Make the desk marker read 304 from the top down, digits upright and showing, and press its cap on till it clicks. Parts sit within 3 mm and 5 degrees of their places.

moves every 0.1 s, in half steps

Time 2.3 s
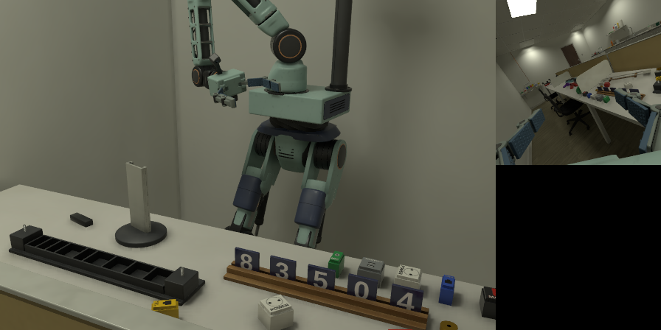C519 R504561565557506418419519445138e466469634

hold
B502502499
B507506498
B513513496
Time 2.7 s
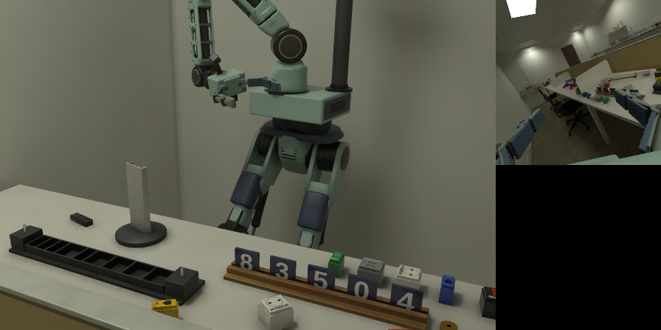C519 R504561563557506418419519445138e467469633

B520519493
B525525491
B530529490
B533532489
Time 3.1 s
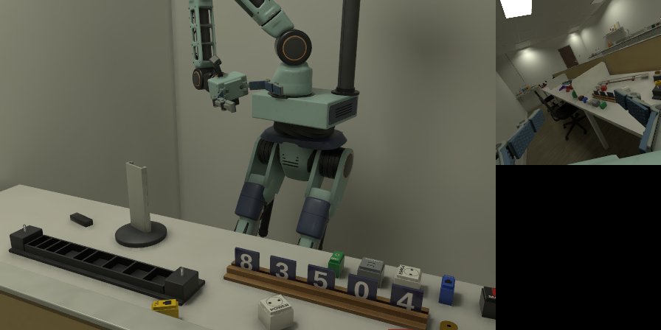C519 R505561548555506416417519447138e469469620

B536534488
B536535487
B535534488
B533532489
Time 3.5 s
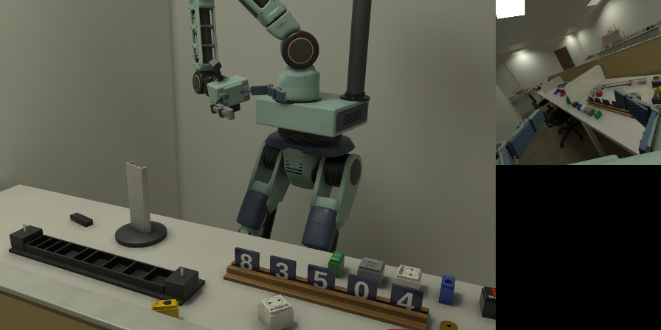C519 R504561528552506415415519450138e471469601

B529528490
B525524491
B520519493
B513513495
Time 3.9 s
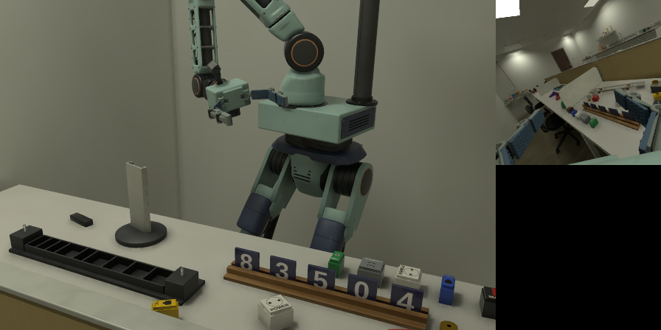C519 R504562514550506413414519452138e473469587

B506506497
hold
hold
hold
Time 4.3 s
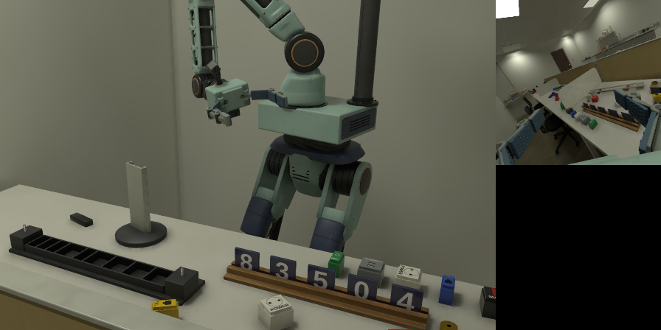C519 R504561514549506413414519453138e473469586

hold
R501502496500500500460
R505510477503496506460
R511520453506490511460
R519528427510486515460
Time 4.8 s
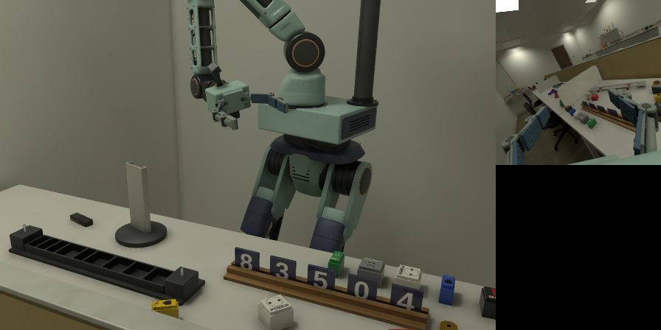C519 R505564509552510415415517450115e473469582

R524536410513484521460
R528538406514482524460
R532540404514482524460
R535540407515482522460
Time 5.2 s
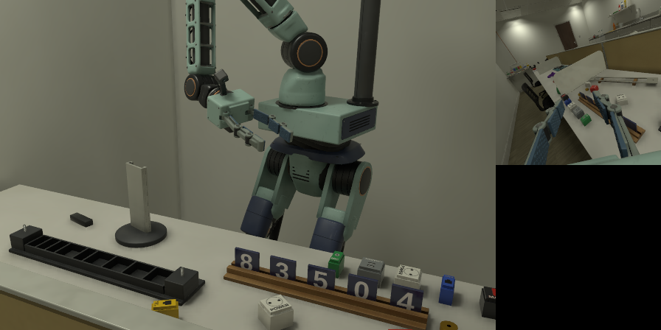C519 R511572489560527425421509440057e476468566

R539540408516484524471
R544538409515484525500
R549538412514482524500
R554538416514482524500
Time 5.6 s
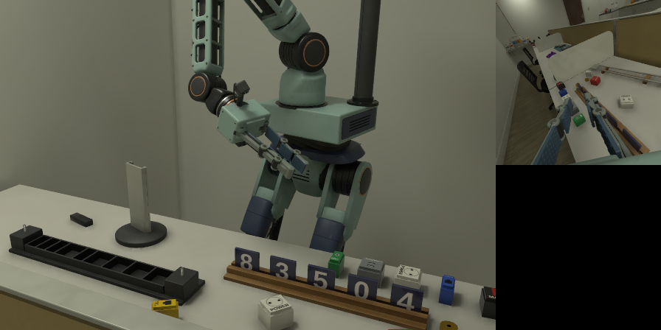C519 R520581469564545438429503429028e482469551

R557538419514484524500
R563536422515484522500
R567536423513484521500
R570534426512484522500
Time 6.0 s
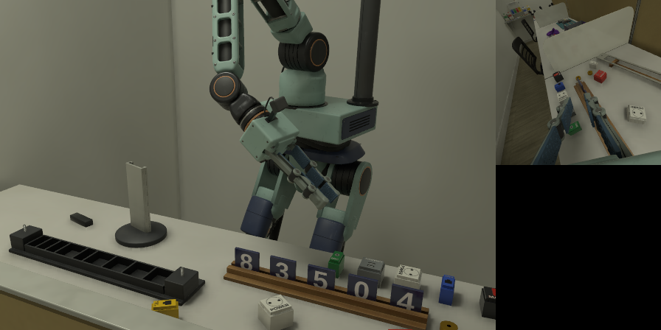C519 R533590452563561452439501420028e492473535

R571534430511484521500
R574536432511486521500
R574542435512486519500
R572550438510486518500
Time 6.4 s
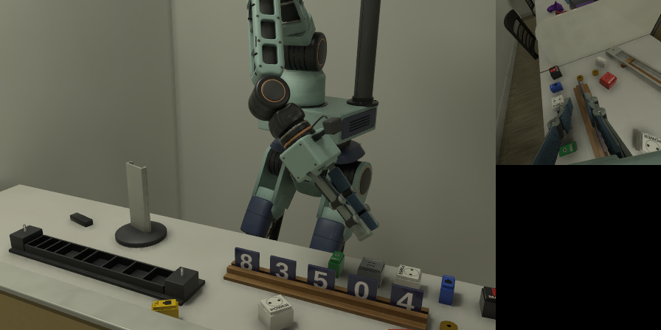C519 R549598437558574466450500413028e508478519

R565560446509488517500
R550556459506492514500
R534544472503494508500
R515524487502498504500
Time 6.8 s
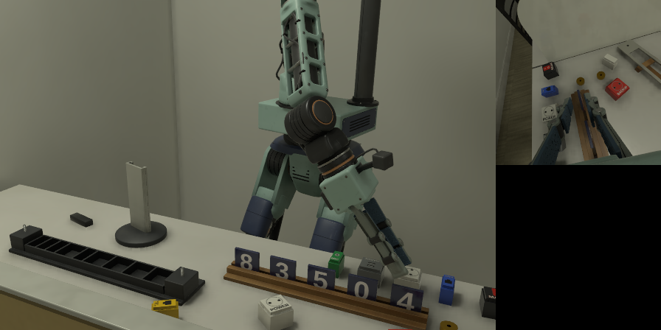C519 R560610428553581475457500410028e522489507

R503508497
R500500500
hold
R500504500
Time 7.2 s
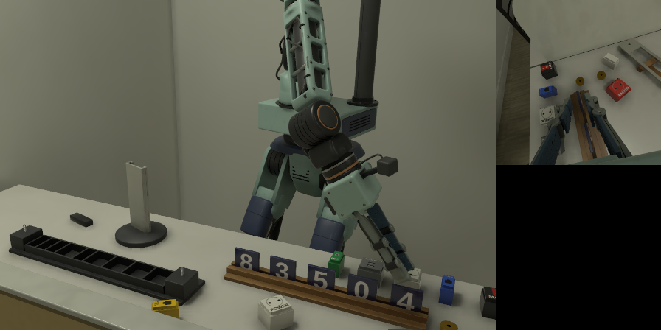C519 R561611427552582475457500410028e523490507

R496520502500498500500
R494536500500496500500
R496538499
R499532501
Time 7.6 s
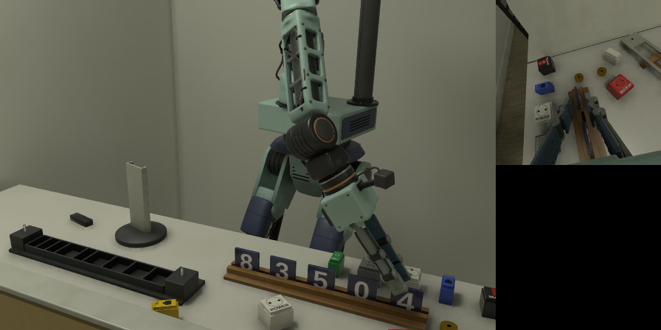C519 R560617428553582477459500409028e521494505

R499516501497498500500
hold
R500500500500500500500
R500500500500500500472
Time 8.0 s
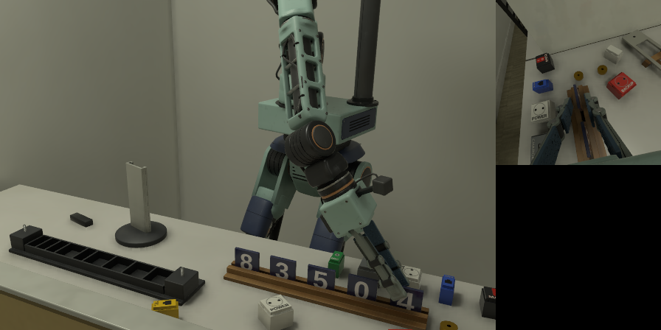C519 R560619428553581476459500409028e520496504

hold
R500500500
hold
hold
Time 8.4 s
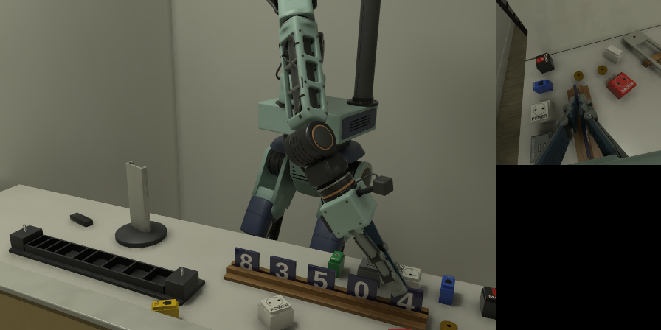C519 R560619428553581476459499409005e520496504

hold
hold
hold
R500470500
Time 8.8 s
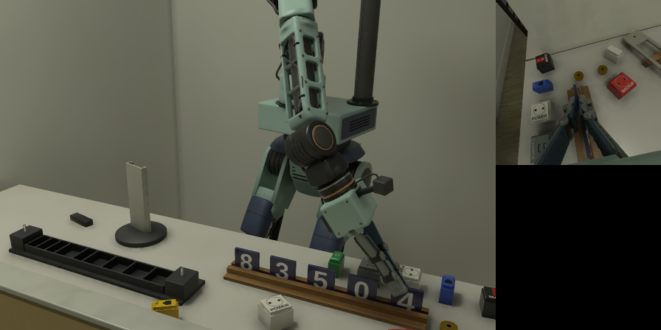C519 R560619428553581476459500409005e520496504

R497438503500502500500
R488414507501510501500
R478412515503518500500
R467434521501528499500
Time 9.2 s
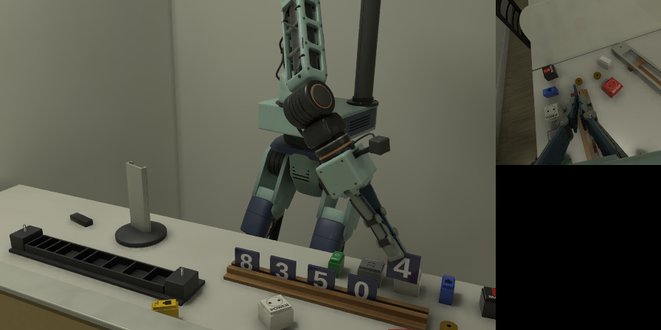C519 R557601429550582471450500413005e522483511

R456464524500534500500
R451482526500536500500
R451486526501536499500
R451488526501538499500
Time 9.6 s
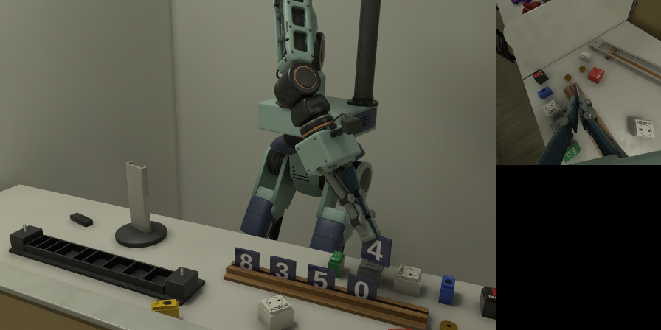C519 R546597435540581458428500430005e518472521

R451490526500538500500
R453490527501538501500
R453488527503536500500
R460490523500530500500e470484532
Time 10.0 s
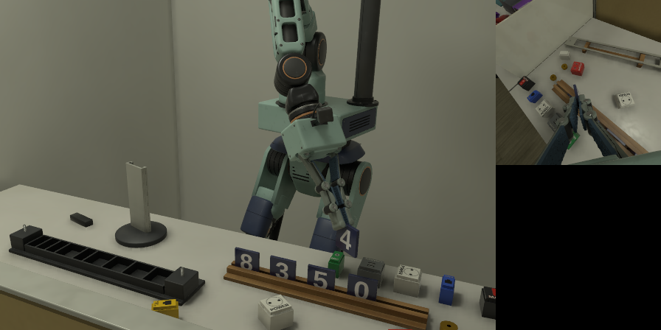C519 R536594440527582449412500453005e513466529

R465494520500526500500e460492528
R470496521503524500500e498486520
R465492522501528499500e556472514
R463488522499534499500e582468511
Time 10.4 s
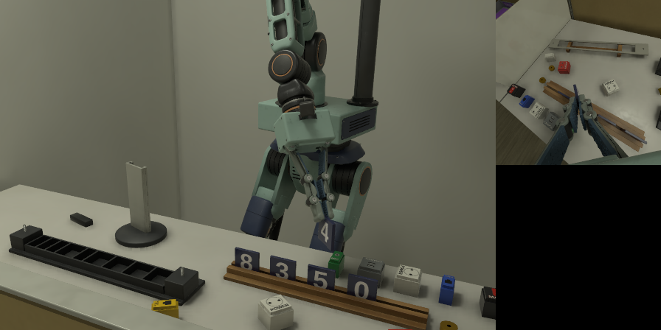C519 R529592445517582445404500471005e513462534

R454484523500538500500
R450484524500540500500
R451486526500540500500
R453486524500538500500
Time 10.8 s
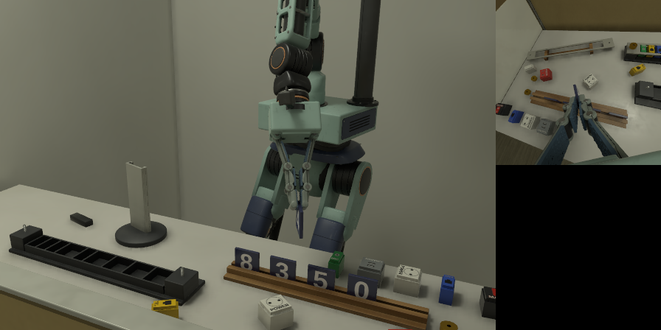C519 R518589451500582442400500500005e528457537

R451488526500538500500
R453490527500538500500e560492509
R454488528500538500500e564496508
R453488527503540500500e560498507
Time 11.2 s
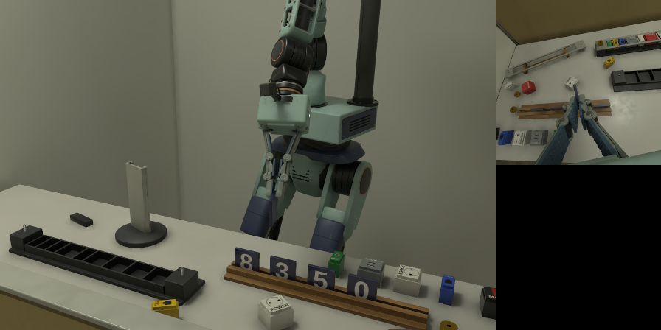C519 R508586457484582444404500528005e539455540

R453488527503540500500e554502507
R453490527500538500500e551504504
R453490527500538500500e545506501
R453490527500538500500
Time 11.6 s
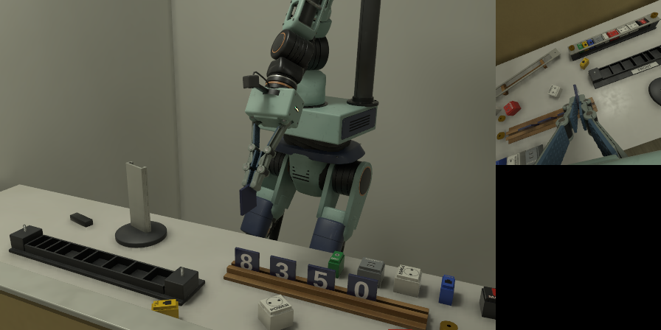C519 R499584462471582450414500551005e549455541

R453488527501538501500
R453488527501538501500
R453488527500538500500
R453490527501538499500e500502497
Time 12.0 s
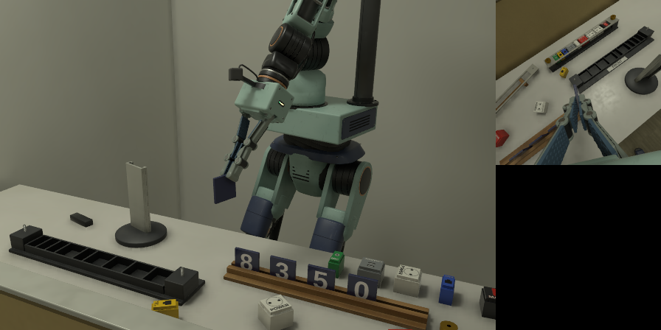C519 R487581469457582462434500575005e553456541

R453490527501538499500e487498499
R453488527501538501500e480496498
R454486528501538501500e477496498
R451486528500538500500e476498497
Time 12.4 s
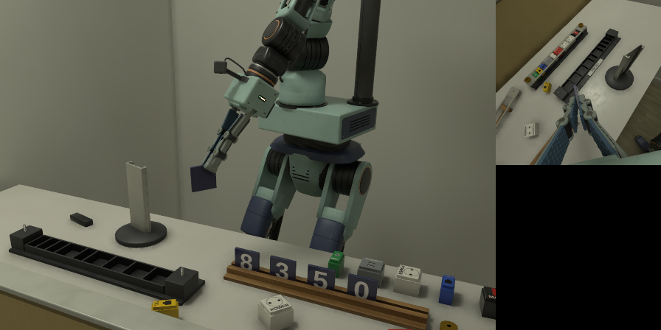C519 R477578475448582477458499591005e549456541

R451488528500538500500e472500495
R453488527500538500500
R453486527500538500500e474502490
R454486528500538500500e473504488
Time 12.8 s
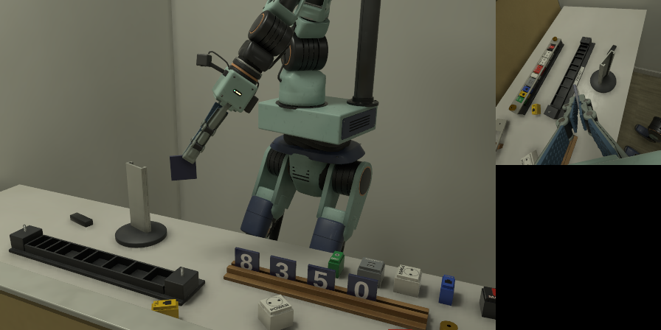C519 R466575481443582492486500599005e544456539

R454488528500538500500e474506487
R456488527500538500500e468508487
R453486527500538500500e467508486
R453486527500536500500e463508487
